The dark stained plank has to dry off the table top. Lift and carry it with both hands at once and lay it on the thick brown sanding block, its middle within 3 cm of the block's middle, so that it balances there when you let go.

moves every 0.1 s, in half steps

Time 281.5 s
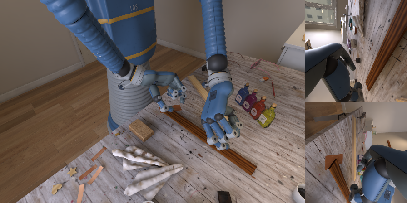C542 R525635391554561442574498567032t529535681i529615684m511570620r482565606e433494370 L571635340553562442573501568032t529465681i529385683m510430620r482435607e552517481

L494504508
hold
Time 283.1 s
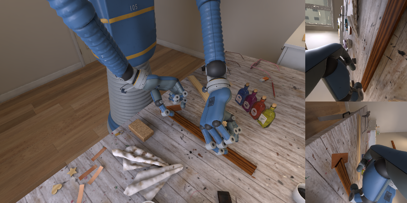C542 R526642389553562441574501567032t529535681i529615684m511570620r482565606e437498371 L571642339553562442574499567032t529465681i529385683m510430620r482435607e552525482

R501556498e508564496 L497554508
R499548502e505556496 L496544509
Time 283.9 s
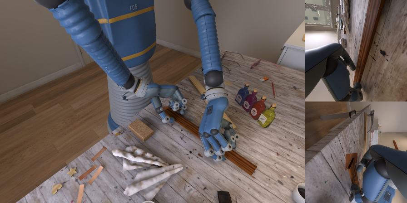C542 R527652389553561441574501567031t527535681i529615683m511570620r482565606e440509371 L572652339554561442574499567031t527465681i529385683m510430620r482435607e550541483

Rt502502497i501496495 Lt502498497i501504495
Rt502504495i501495495 Lt502495495i501505495
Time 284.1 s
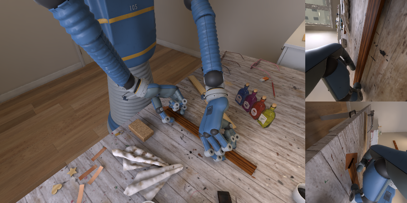C542 R527652389553561441574501567029t527536679i530613681m511570620r482565606e440509371 L572652339553561442574500567030t527464680i530387681m510430620r482435607e550541483

R498506503 Lt503495495
Rt503503498i501496499 Li501504499
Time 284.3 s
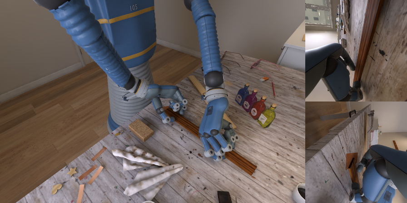C542 R527653389553561441574500567026t528539677i530611679m511570620r482565606e440509371 L572653339553561442574500567026t528461677i530389679m510430620r482435607e550541484

Rt502502499i501496499 Lt502498499i501505500
Rt501502500i501494500 Li501505500
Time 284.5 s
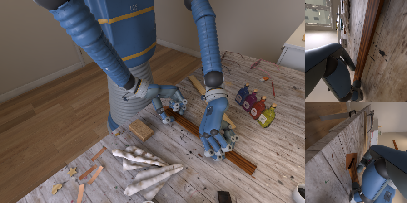C542 R527653389553561442574500567024t529540676i531609678m511570620r482565606e440509371 L572653339553561442574500567024t529460676i530391679m510430620r482435607e550541484

Rt501503500 Lt501498500i501505500
Ri501495500 L494500515t500496500i501506499
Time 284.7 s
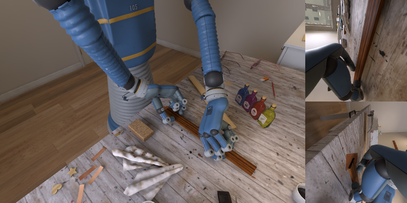C542 R527653389553561442574500567022t529541676i531608679m511570620r482565606e440509371 L572653339553561442574500567022t529459676i531392679m510430620r482435607e550541484

Rt501504500i501494500 Lt500493500
Ri500498499 Lt500497500i500502499r500500499
Rt501507498i501494497m500500496r500500497 Lt501495499i501505498m500500496r500500496
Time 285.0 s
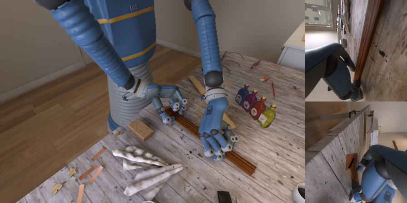C542 R527653389553561442574500567021t529542676i531607679m511570620r482565606e439509371 L572653339553561442574500567020t529457676i531393679m510430620r482435607e550541484

Rt501510497i502491496m500499495r500500495 Lt501491497i501510496m500501495r500500495
Rt501511497i502489496m500499495 Lt502490497i502511496m500501495r500500495
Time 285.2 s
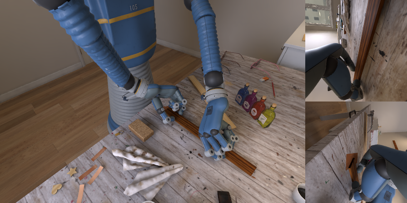C542 R527653389553561442574500567020t529543676i531607678m511570617r482565603e439509371 L572653339553561442574500568019t529457676i531393678m511431617r482435604e550541484

R498504503m500500495r500500495 L492502514m500500495r500500495
R498506503m500500495r500500495 L492504514500502500500m501500495r500500495
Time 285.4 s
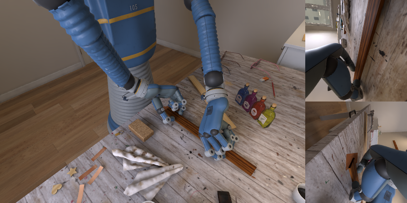C542 R527653389553561441574500567019t529543676i531606678m511570614r482565601e440509371 L572653339553561442574500568019t529457676i531393678m511431614r482435601e550541484

R498508503m500500495 Lm501500495r500499495
Rm500500495r500501496 Lm500500495r500499496
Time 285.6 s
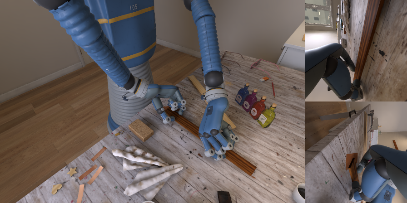C542 R527653389553561441574500567019t529543676i531606678m511570611r482565597e440510371 L572653339553561442574500567019t529457676i531393678m511431610r482435597e550542484

Rm500500495r500501496 Lm500500495r500499496
Rm500500495r500501496 Lm500500495r500499496
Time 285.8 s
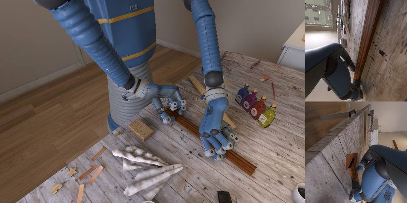C542 R527653389553561441574500567019t529543676i531606678m511570607r482566595e440510371 L572653339553561442574500567019t529457676i531393678m511431607r482434595e550542484

Rm500500495r499501496 Lm500499496r500499496
hold
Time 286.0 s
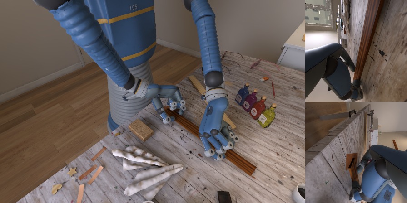C542 R527653389553561441574500567019t529543676i531606678m511570605r482566593e440510371 L572653339553561442574500567019t529457676i531393678m511431605r482434593e550542484

R498504503t502511497m500502497r499502498 L492502514m500498497r500498498
R498498503 L492496514
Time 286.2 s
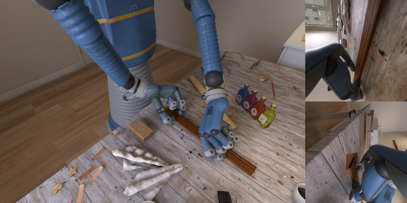C542 R527653389553561441574500567019t529543676i531606678m511570603r481567591e440510371 L572653339553561442574500567019t529457676i531393678m511430603r482433591e550542484

R496486502 L492484514
R495472504 L489470515e514474501
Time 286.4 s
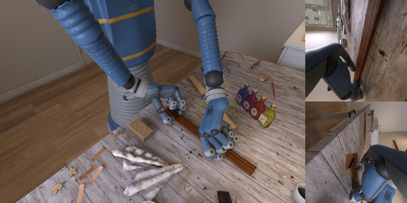C542 R527653389553562441574500567020t529543676i531606678m511572601r481568591e440509371 L572653339553562442574500567020t529457676i531393678m511429602r482432590e550541484

R488456503 L485454514500500500500e514456498
R480446503498496499500t501509497i501492498r500501499 L477440515500498500500e507438487
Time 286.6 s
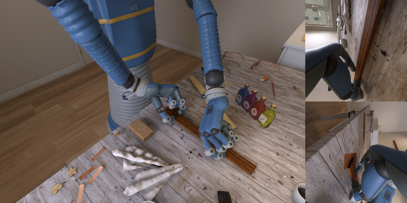C542 R526650389553562442574500567019t530543676i531606678m511572601r481568591e439507371 L572651339553562442574500567020t530457676i531394678m511429601r482432590e552538484

R472442502500494500500t500506498i500496499 L469434515500496500500e491424481
R459444502500492500500t500505498 L458438517501494498500
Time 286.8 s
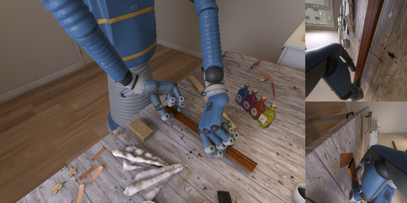C542 R524646389554562442573500568019t530543676i531606678m511572601r481569590e436502370 L570646340553561442573501568019t530457676i531394678m511429601r482432590e552531482

R442448498500492500500t501506498i501495498 L447444519501492498500
R426448496498490499500i501494498 L438446522501488498500e437418464
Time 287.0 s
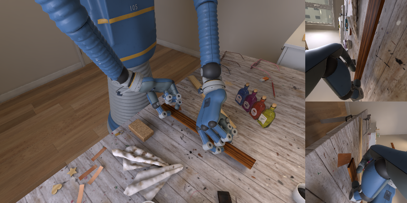C542 R521642389555562444571500570019t530544676i531606679m511572601r481569590e432498369 L567642340554561443572501569019t530457676i531394678m511429601r482432590e549523480

R411454493498486499500t500508497i501493497 L428452525501484498500e444428472
R399460493498484499500t500509497i501492497e387462485 L421458527503482500500t500489496m500499500e462444480
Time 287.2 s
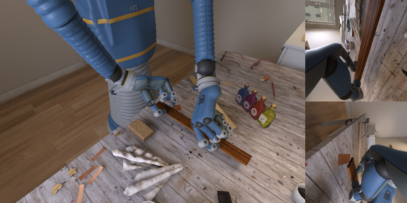C542 R514638389557562446569500573019t530544676i531606678m511572601r481569590e424494368 L562638342556561444570501572019t530457676i531394678m511429601r482432590e544515477

R388468491499482502500t500510497i501491497 L413466528503480500500
R379474489499482502500 L405474530503480500500e480480493
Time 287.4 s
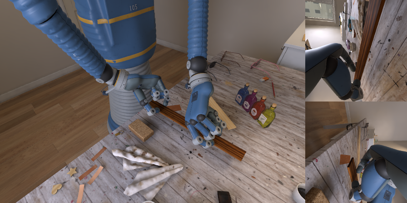C542 R506635388560561449565500576019t530544676i531606678m511572601r481569590e415491367 L556635344559561447566501575020t530457676i531394678m511428601r482432590e542510476

R369480490499480502500 L395478533503478500500e488494496
R362484487499480502500i502490496 L390484536503476500500e492514497
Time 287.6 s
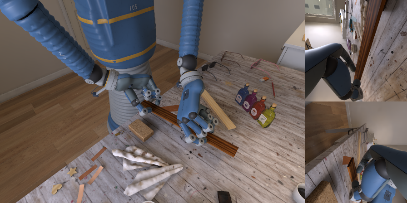C542 R496633388563562453560500580019t530544676i531606679m511572601r481569590e405488367 L549634346562561451561501579020t529457676i531394678m511428601r482432590e541508476

R359490487497478500500e434478509 L387488537503476500500e489526495
R358496484499478502500e443472511 L386496539503476500500e485544494
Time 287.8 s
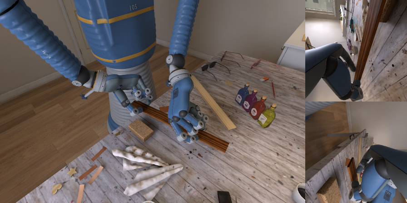C542 R485632387566561457555499583019t530544676i531606679m511572601r481569590e397485368 L541632349566561456556501583020t529457676i531394678m511428601r482432590e541508476

R358500484499478502500e464478509 L385500540503478500500e483560493
R360504483498478503500 L385504540503476500500e480578493
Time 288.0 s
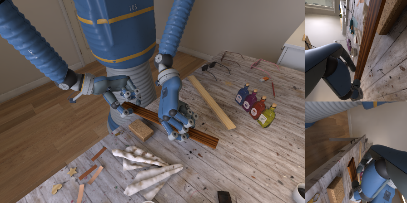C542 R477632386569561461551499586019t530544676i531606679m511572601r481569590e394482369 L534632351568561459551500586020t529457676i531394678m511428601r482432590e540511476

R361512484496478502500 L383510539500478500500e481604496
R373518485496480502500 L390516536500478500500e477620501
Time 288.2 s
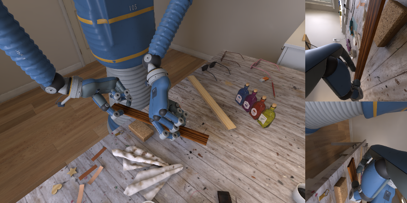C542 R463633385571561466543499590019t530544676i531606678m511572601r481569590e392481369 L523633355571562465544500590020t529456676i531394678m511428601r482432590e540517475

R389524486496482502500 L403520531500482500500e476630505
R418526490 L428524525500486500500e474616508
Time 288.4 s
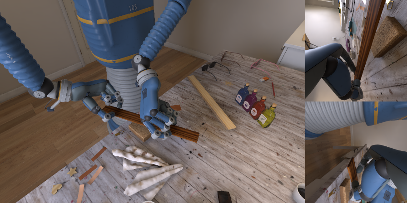C542 R453634384573561470538499592019t530544676i531606678m511572601r481569590e391482369 L515635357573562470539499592020t529456676i531394678m511428601r482432590e538527476

R449526493496492502500 L453524518e477594508
R475518497 L475516511498496499500e483562507
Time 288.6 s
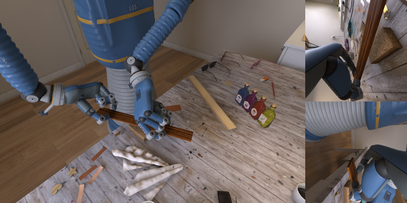C542 R448637383574561472535499594019t530544676i531606678m511572601r481569590e390484368 L511637359574562473535499593020t529456676i531394678m511428601r482432590e537534476

Le488536503
hold
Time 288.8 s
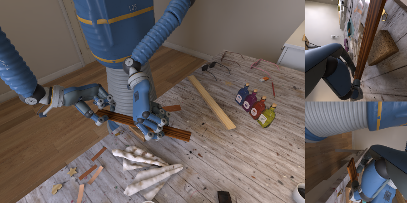C542 R447638383574561473534500594019t530544676i531606678m511572601r481569590e390486368 L509638359574561473535499594020t529456676i531394678m511428601r482432590e537538477

R502496501499502502500
hold
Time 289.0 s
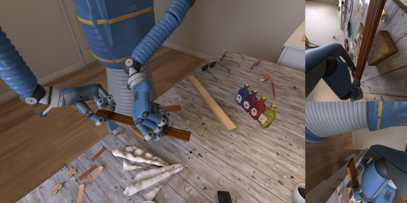C542 R447638383574561473535500594019t530544676i531606678m511572601r481569590e390485368 L509638359574561473535500594020t529456676i531394678m511428601r482432590e537538477

hold
R503502500 L499504504
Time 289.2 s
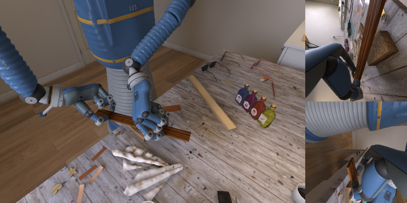C542 R447638383574562472535500594019t530544676i531606678m511572601r481569590e390485368 L509638359574561472535500594020t529456676i531394678m511428601r482432590e537538477

R506512499 L502512504e491528506
R507524500 L504522505e491542509
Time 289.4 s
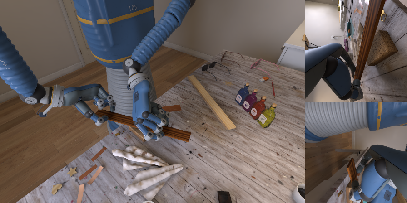C542 R447639383574562472535500594019t530544676i531606678m511572601r481569590e390486368 L509639359574561473535500594020t529456676i531394678m511428601r482432590e537539477

R506530502 L502528504e491554513
R503528502 L499530504e489552512
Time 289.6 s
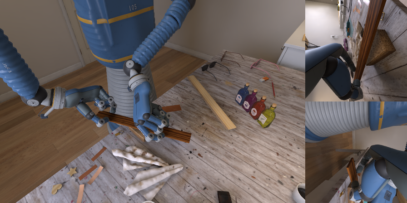C542 R447642383574562472535500594019t530544676i531606678m511572601r481569590e390489367 L510641359574561473535499594020t529456676i531394678m511428601r482432590e537542478

R502522501 L496524505e489550512
R500512500 L496514505
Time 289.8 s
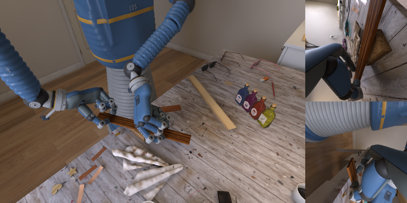C542 R447644383574561472535500594019t530544676i531606678m511572601r481569590e389491367 L510644359574561473535499594020t529456676i531394678m511428601r482432590e537546479

hold
L496502505
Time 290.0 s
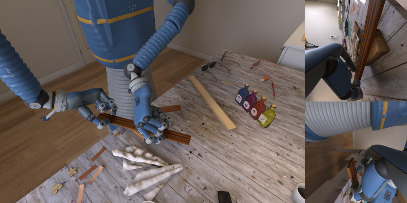C542 R447644383574561472535500594019t529544676i531606678m511572601r481569590e389492367 L510645360574561473535500594019t529456676i531394678m511428601r482432590e537548480

hold
hold
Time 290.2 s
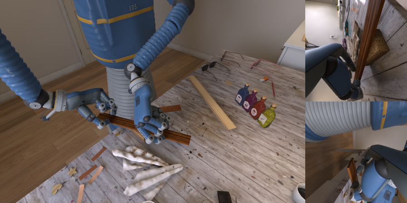C542 R447644383574562472535500594019t529544676i531606678m511572601r481569590e389492367 L510645359574561472535500594020t529456676i531394678m511428601r482432590e537548480

R502498501 L498498503
R502496501t500507497i501493498 Lt501492497i501507498
Rt500503499i500498499 Lt500497499i500503499
Rt500499500i500501500 Lt500501500i500499500
Rt500498500i500502500 Lt500502500i500498500
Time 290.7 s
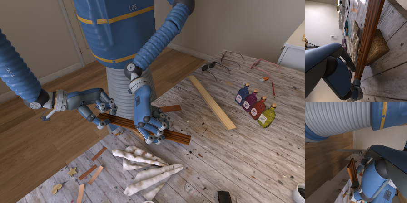C542 R447644383574562472535500594019t529544676i531606678m511572601r481569590e390491367 L510645359574561472535500594020t529456676i531394678m511428601r482432590e537548480

Rt500496500i500504500 Lt500504500i499496500
Rt500495500i499505500 L499496504t500505501i499495500
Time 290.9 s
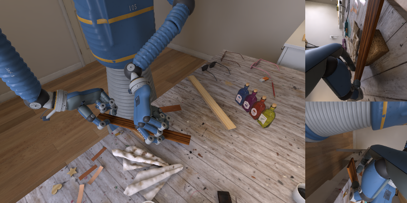C542 R447644383574562472535500594022t529542676i531608678m511572601r481569590e390491367 L510645360574561472535500594022t529458676i531392678m511428601r482432590e537548480

R499496504t499492507i498508508m500498508r500497507 Lt499507507i498492508m500502508r500502507
Rt498495506m500499509r501495510 Lt499507507i498494507m500501509r500504510
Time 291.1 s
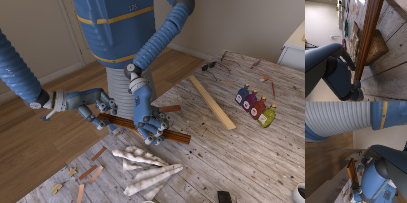C542 R447644383574562472535500594027t529538677i530612680m511571603r481568591e390491367 L510645360574561472535500594028t529462678i530388680m511428603r482432591e537548480

Rm500501511r501496511 Lt497504506m500500509r500503512
Rt498498501m500500510r500499509 Lt500502502m500500509r500501509
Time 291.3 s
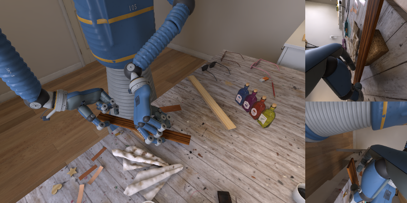C542 R447644383574562472535500594032t528535682i529616686m511571610r482564599e389491367 L510645360574561472535500594034t528466683i529384685m511429610r482435600e537548480

Rt501497504i499503504m500499508r500500507 Lt500501503i499498505m500501508r500500506
R500488503t500492512i498506512m500499506 L499488502t500506511i498494513m499501507
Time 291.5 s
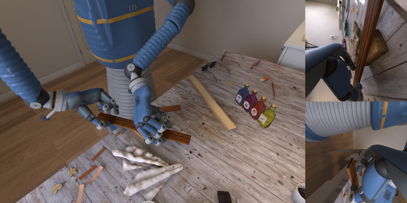C542 R447644383574562472535500594033t527534683i529617687m511570617r481565604e389491367 L510645360574561472535500594034t528466685i528383687m511430616r482435605e537548480

R499480502t501484514i498519513 L500478503t500516513i498482513
R498462503t498479510i499518507r500500501 L501460506t499524510i500482507m500500502r500500501
